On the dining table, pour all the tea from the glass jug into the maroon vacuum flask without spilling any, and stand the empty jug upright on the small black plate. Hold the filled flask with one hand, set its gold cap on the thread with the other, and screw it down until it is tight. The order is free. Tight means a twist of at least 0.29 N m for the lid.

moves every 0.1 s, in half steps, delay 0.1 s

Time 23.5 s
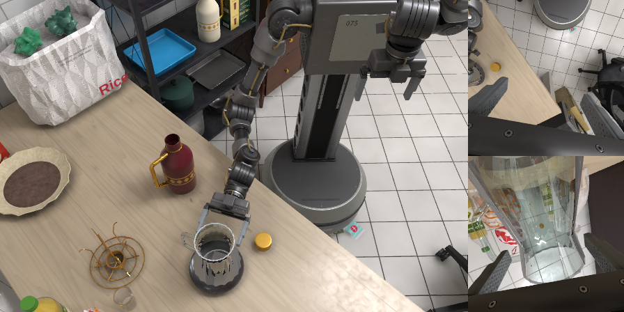C554 R483749364467506406594499467110e497759491 L585667415500600500600500501110e637594467

R513434541
R511438533
R509448526
R508458520
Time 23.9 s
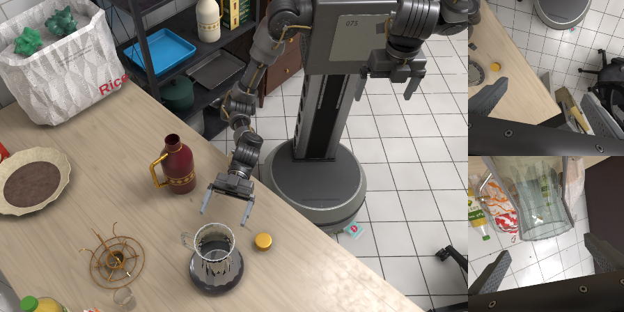C554 R485736371467506406594499467110e495759495 L585667415500600500600500501110e637594467

R505474513
R501488506
hold
hold
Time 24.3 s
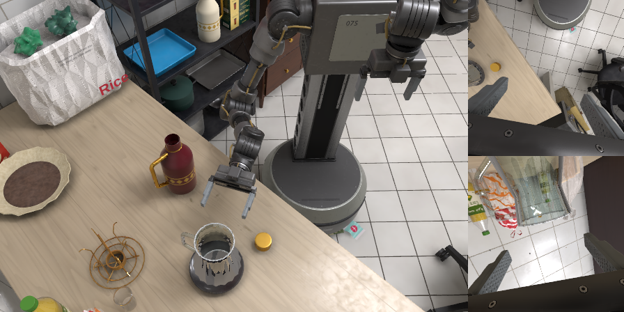C554 R486733373467506406594499467110e495759495 L585667415500600500600500501110e637594467

hold
hold
hold
hold
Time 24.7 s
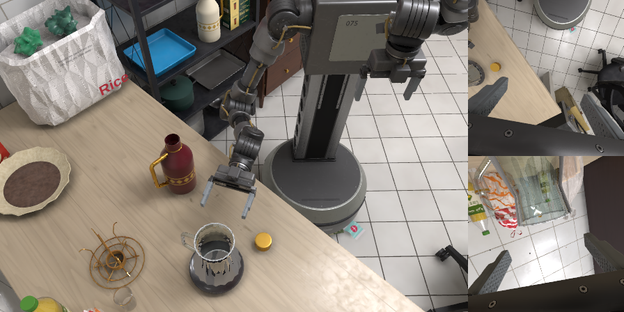C554 R486733373467506406594499467110e495759495 L585667415500600500600500501110e637594467

R498502499
hold
R500500500
hold
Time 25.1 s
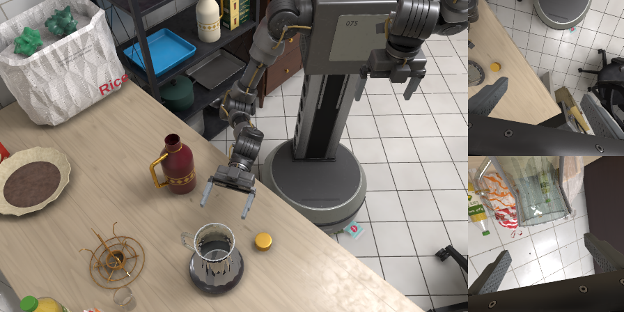C554 R486733373467506406594499467110e495759495 L585667415500600500600500501110e637594467

hold
R500498500 L500498500
R500490500e492486501 L500490500e500490500
R500474500e492472501 L500476500e500476500
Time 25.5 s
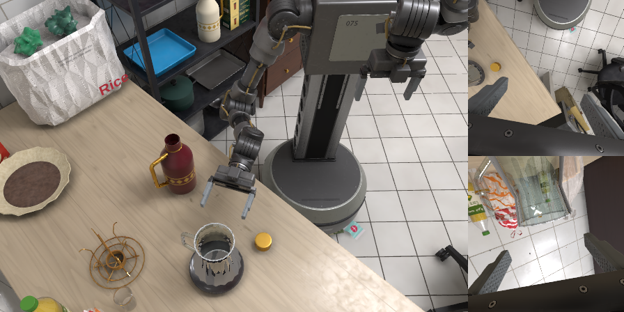C554 R486732373467506406594499467110e494758495 L585666415500600500600500501110e637594467

R500460500e497460500 L502460501e500462500
R502450501e500456500 L502450501e500456503
R502448501e498456499 L502448501e499454504
R500448500e498456499 L500448500e498456503
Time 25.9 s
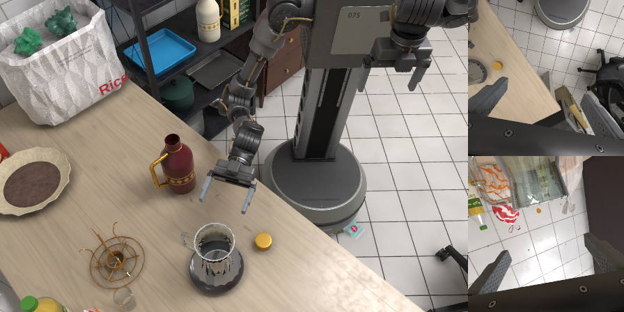C554 R486721373467506406594499467110e494749495 L585655415500600500600500501110e636585468

R500456500e500458500 L500454500e499458502
R500458500e499458502 L500460500e500458500
R502460501e500458503 L500460500e501458498
R502458501e500458503 L500458500e501458498
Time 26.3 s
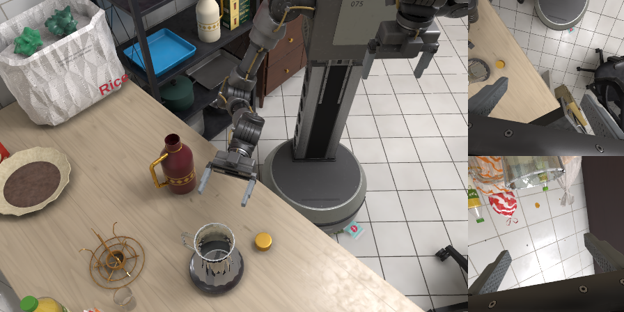C554 R486713373467506406594499467110e493740494 L585648415500600500600500501110e636576468

R500458500e502458501 L500456500e500456500
R500458500e500456500 L500458500e500456500
R500462500e500456503 L502462501e501456498
R500472500e501462506 L502472501e502462494
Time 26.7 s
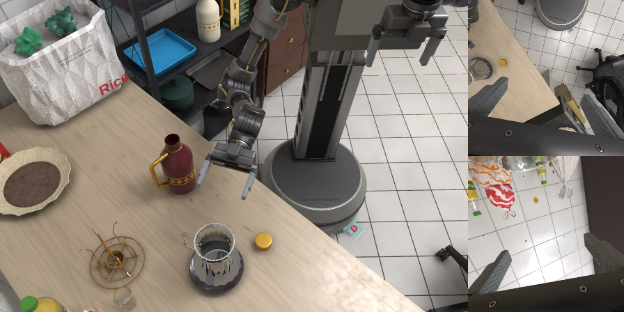C554 R486705373467506406594499467110e494731495 L585639415500600500600500501110e636567468

R500486500e502478504 Le502478494
Re500494503
hold
hold
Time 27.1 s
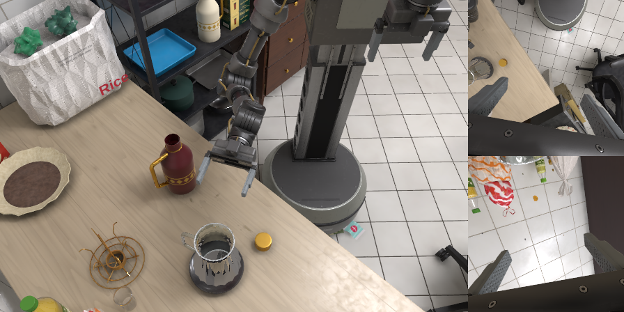C554 R486703373467506406594499467110e494728495 L585637415500600500600500501110e637564467

hold
L500498500
R502498501499494504474
R505500503501482516500
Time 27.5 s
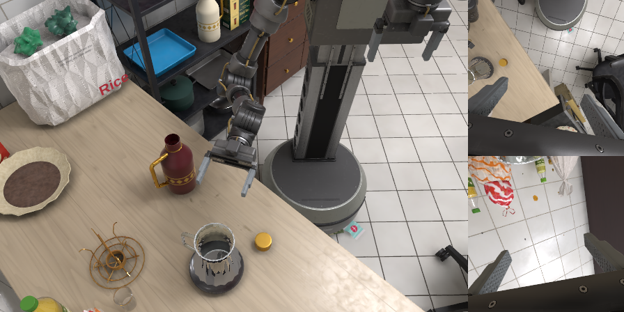C554 R486703373470505405595501470110e493728496 L585637415500600500600500501110e637564467

R504502508502472528500
R503502512503464537500
R505502513504458542500
R507504515505454545500
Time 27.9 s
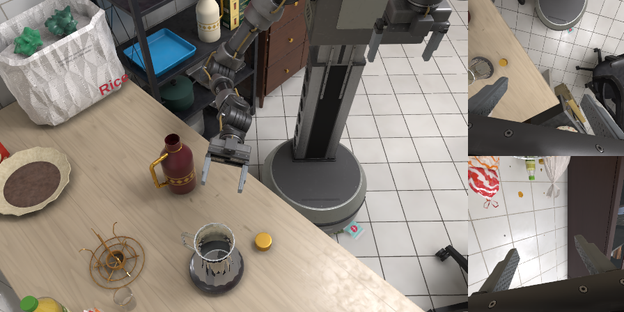C554 R487703375491502400597524492084e474717504 L585637415500600500600500501110e637564467

R508506516505452548500
R508506516504452550500
R509506519503452547500
R507508517503454547500
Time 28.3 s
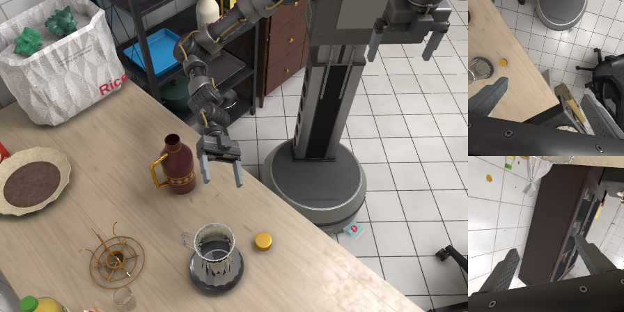C554 R489705379527509404577558527084e456698507 L585637415500600500600500501110e637564467

R506510519505452548500
R505510521505452548500
R503510524504452550500
R500512527503452547500
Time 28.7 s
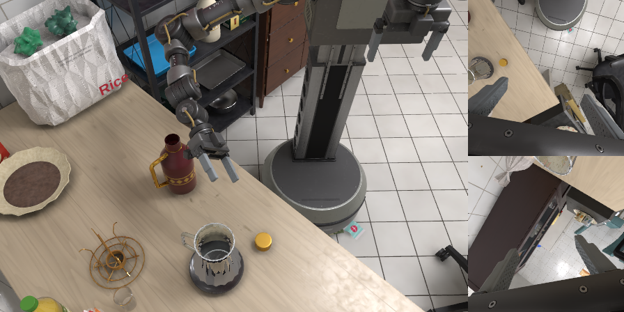C554 R489708384552526418539578549084e446680503 L585637415500600500600500501110e637564467

R493512530503450547500
R488512533503450544500
R483512537503450544500
R482514539503450544500
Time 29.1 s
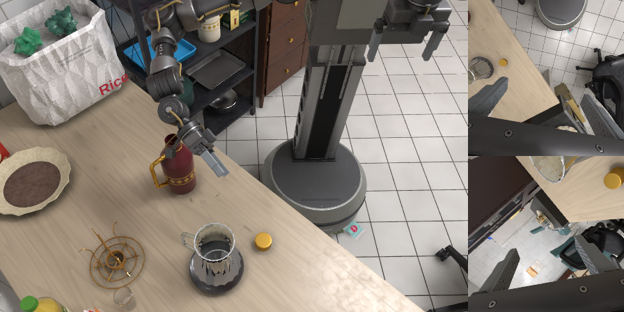C554 R487710390565544438499582557084e442667497 L585637415500600500600500501110e637564467

R480512538503450547500
R480512538503448547500
R480512538505448545500
R480514538505448545500
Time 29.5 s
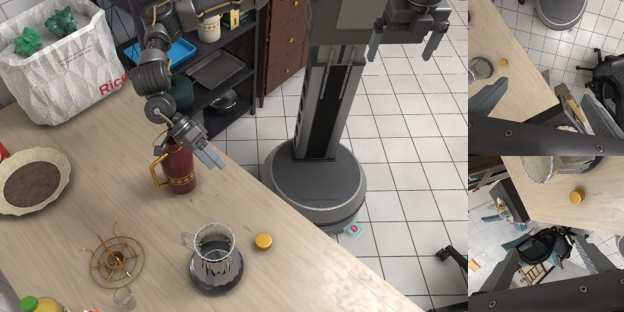C554 R482713399564569466449571548084e444662486 L585637415500600500600500501110e637564467

R477514540503448544500e511466447
R469512544500446544500e507458459
R454510551499446543500e503452475
R444510558497446542500e497452490
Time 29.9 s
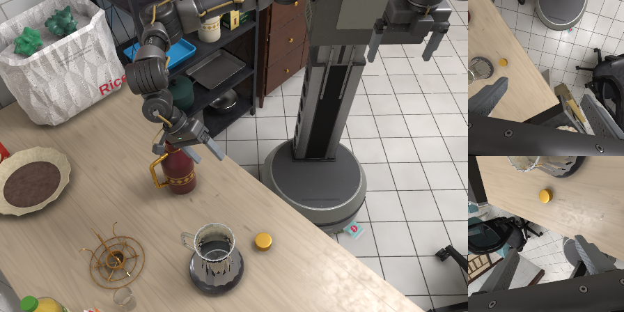C554 R475715407551585485419553525084e445654478 L585637415500600500600500501110e637564467

R436510562495446541500e491444509
R432510564497444539500e493446517
R430510563495446538500e491454523 Le499502502
R430510563495446538500e490464532 Le499498502
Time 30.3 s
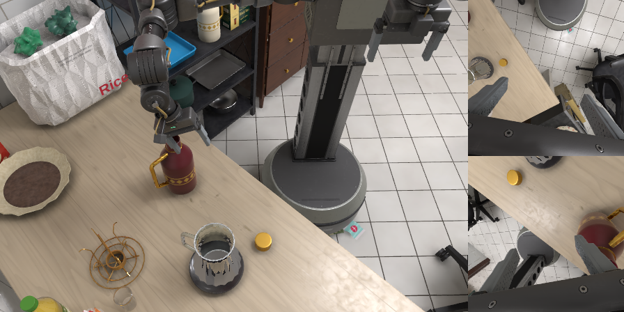C554 R461717420529596497405528488084e443643481 L585637415500600500600500501110e637565467

R434508558496450537500e490472537
R441506551498456530500e492480536
R454504541497464525500e495490531
R465504532498470520500e495496528
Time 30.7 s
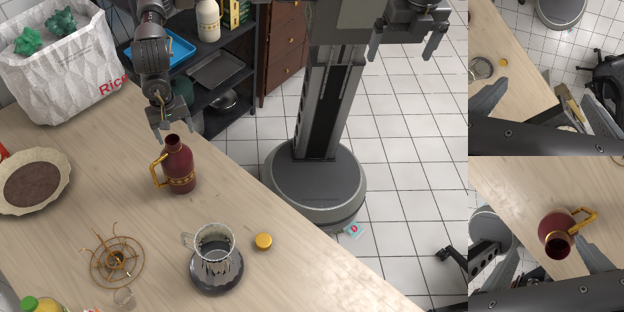C554 R448719432505600500411504455084e441639489 L585637415500600500600500501110e637564467

R475502521500480514500e497498518
R487500511500490507500e499500509
Re500498503
hold
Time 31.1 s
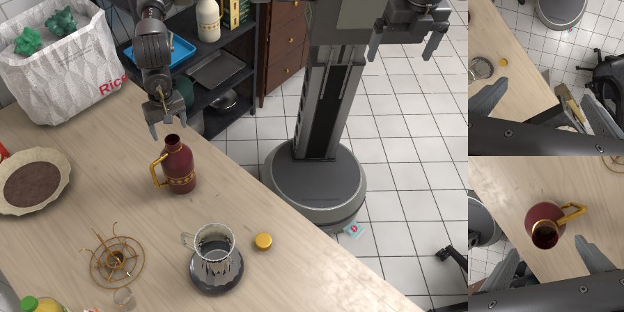C554 R446719434500600500414500448084e440639492 L585637415500600500600500501110e637564467

hold
R503522502
R505544503502502501500
R503554502
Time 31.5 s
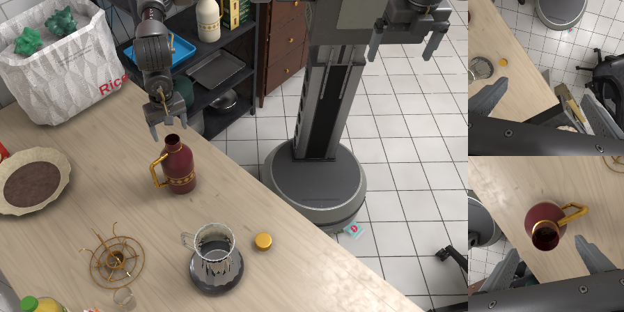C554 R446723434500600500414500449084e441639491 L585637415500600500600500501110e637564467

R503552500500502500484
R502544501
R502534501
R500518500
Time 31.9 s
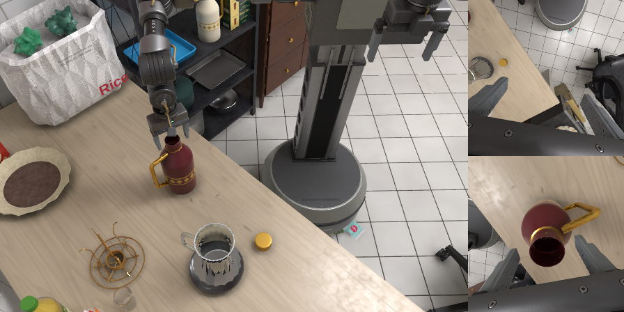C554 R446733434500600501414500450069e441641489 L585637415500600500600500501110e637564467

hold
hold
R503498500500500500460
R502500501500500500460
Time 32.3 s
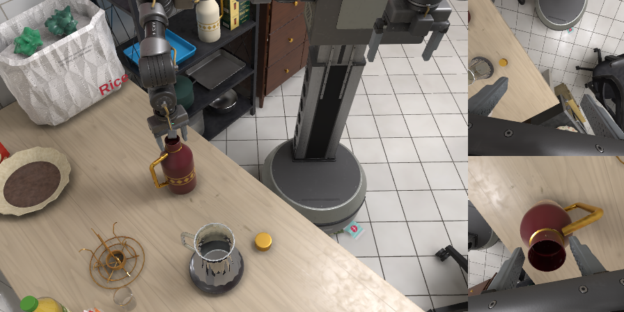C554 R446734434500600501414500450054e441641489 L585637415500600500600500501110e637564467

R500500500500500500460
R500500500500500500490
R502500501500500500490
R502500501500500500490
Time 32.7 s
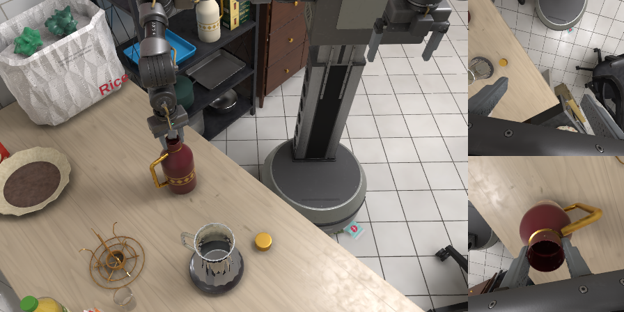C554 R446734434500600500414500450046e441641489 L585637415500600500600500501110e637564467

hold
hold
hold
hold
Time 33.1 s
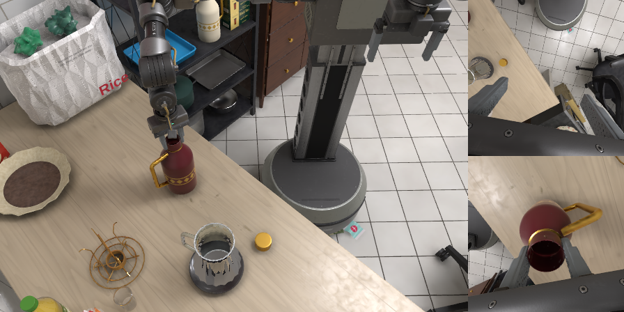C554 R446734434500600500414500450046e441641489 L585637415500600500600500501110e637564467

R507484497
R515468493
R526454481
R538448478
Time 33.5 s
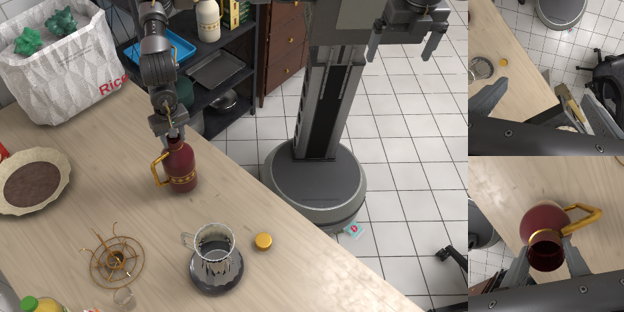C554 R448729432500600501413501450046e441640488 L585637415501600500600499501110e637564467

R555454468
R566466459
R576474451e521474439
R584476447e529468432
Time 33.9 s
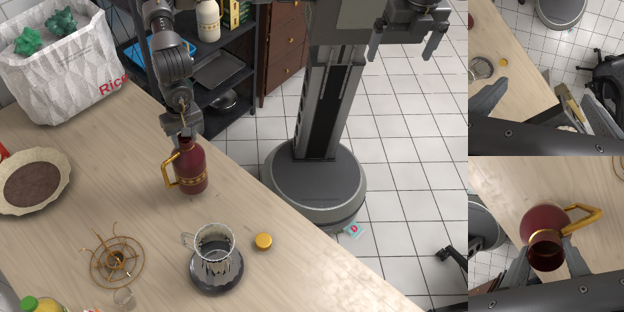C554 R461723424500600501413500450046e444636479 L585637415500600500600500501110e637564467

R591478445e535472424
R592480443e541478421
R594486444e548476419
R594492444
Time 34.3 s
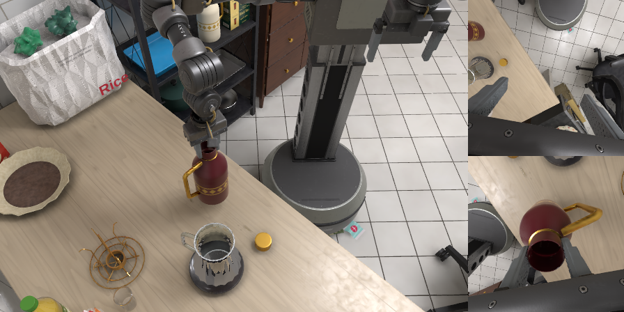C554 R483720411500600501413501450046e453630462 L585637415500600500600500501110e636564467

R592492443
R591494442
R592494443
R592492443
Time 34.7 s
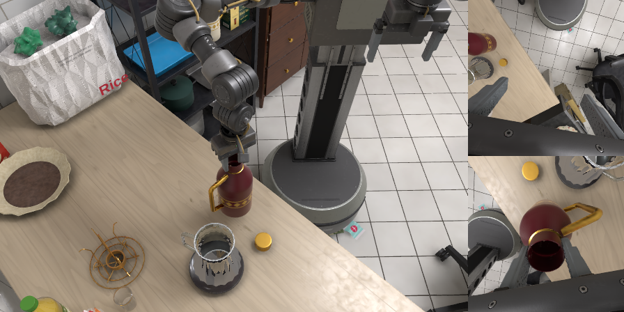C554 R499720400500600501413501450046e466629445 L585637415500600500600500501110e636564467

R591492445
R594492444
R593494446e585496440
R592494443e588496445
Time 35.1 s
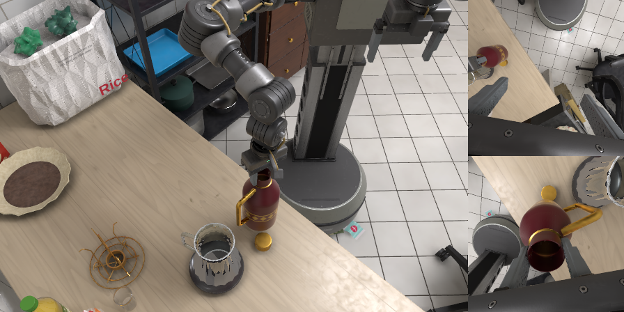C554 R521720387500600501413501450046e483629432 L585637415500600500600500501110e636564467

R592494443e589500451
R590494444e594506454
R584498447e594504461
R579508451e592512467
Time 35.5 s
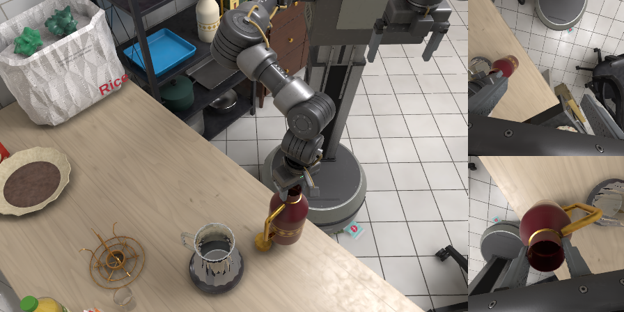C554 R537720376500600501413501450046e503630422 L585637415500600500600500501110e637564467

R569516458e586522473
R559520466e576520480
R546526474
R535528478
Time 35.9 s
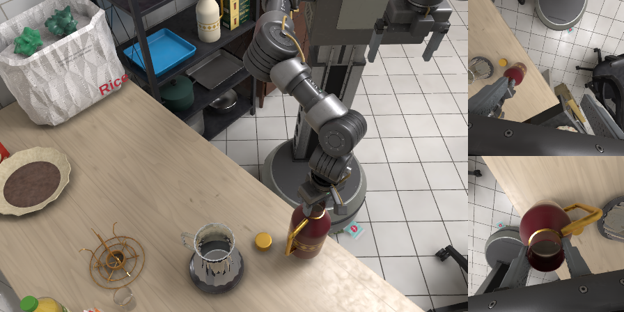C554 R551727368500600501414501450046e519635417 L585637415500600500600500501110e637564467

R519526487
R511522495
R503512500
hold
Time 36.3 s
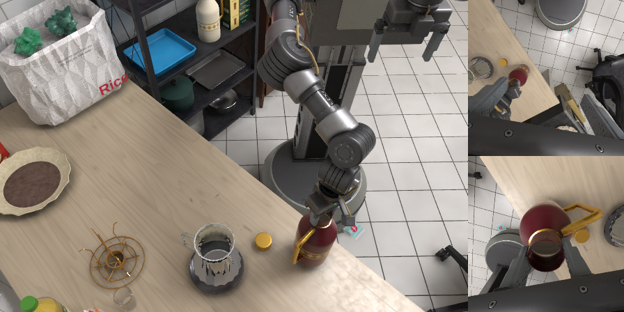C554 R553731367500600501414500450046e525640416 L585637415500600500600500501110e637564467

hold
R500492503
hold
R499496502
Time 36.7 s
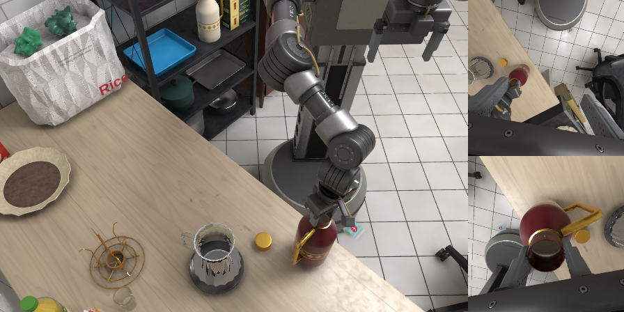C554 R553731367500600501414500450046e524640416 L585637415500600500600500501110e637564467

R497502500
R497504500
R499504502499500502500
R502504501
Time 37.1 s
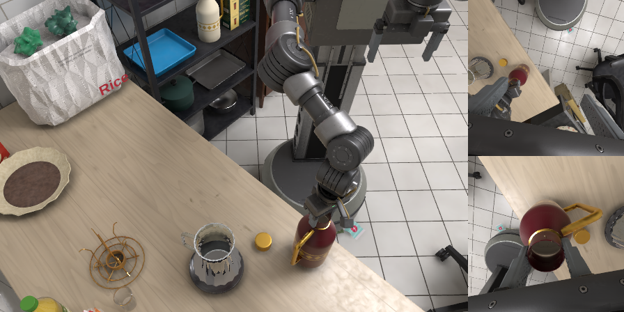C554 R552733366499600500414500450046e524641416 L585637415500600500600500501110e637564467

R502504501
R500504503
R500494503
hold
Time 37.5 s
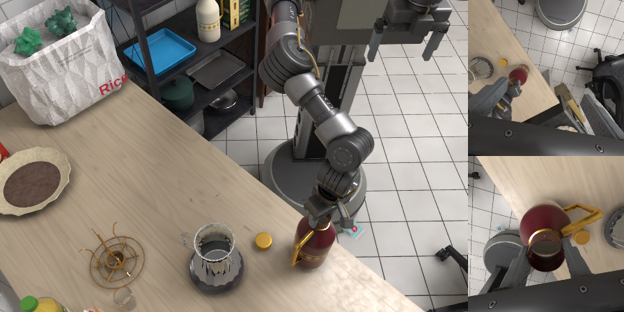C554 R553734367499600500414500450046e525641416 L585637415500600500600500501110e637564467

hold
hold
hold
hold
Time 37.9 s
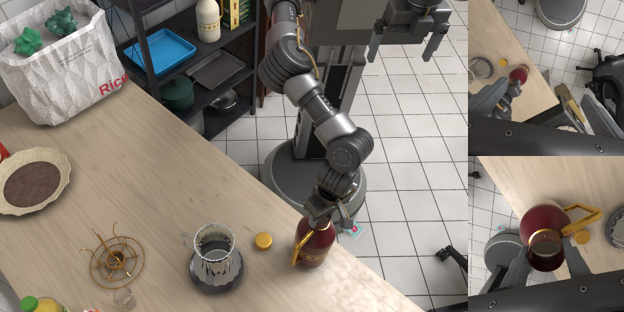C554 R553734366500600501414500450046e525641416 L585637415500600500600500501110e637564467

R502498501500500500538
hold
hold
hold
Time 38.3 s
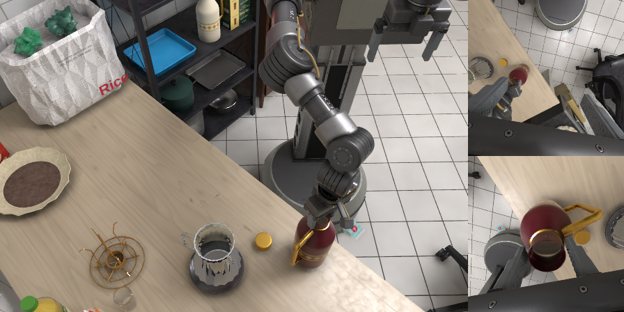C554 R553733366500600501414500450072e525641416 L585637415500600500600500501110e637564467

hold
hold
R499492502 L498510496499494504500
R499474502 L494534488498482513500
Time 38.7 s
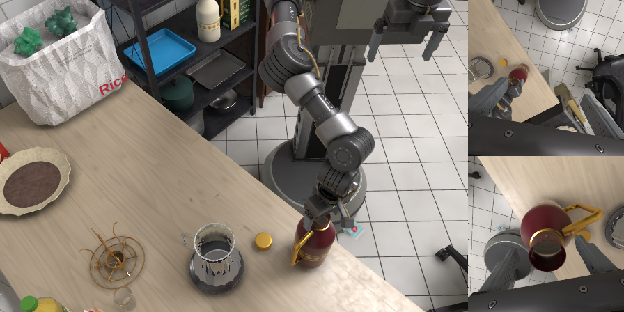C554 R552732367500600500414500450084e525641416 L585639415498600500600502504110e637564466

R500456500 L490558480498470523500
R497448500 L488574472498462530500
R484452506500502500500 L486584465497456535500
R458464514500504500500 L482592463495452538500
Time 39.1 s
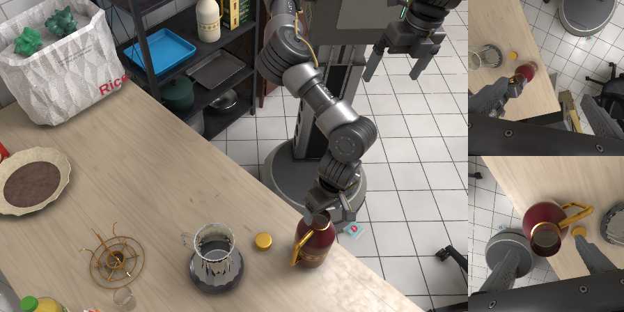C554 R551723367499600500413500450084e521634417 L583652409480598496594520527110e650571452

R435480522498508499500 L480596463495448541500
R423492526498508499500 L480594463498448540500
R423504526500508500500 L480594463501452543500
R425516523500508500500 L482596463506454546500
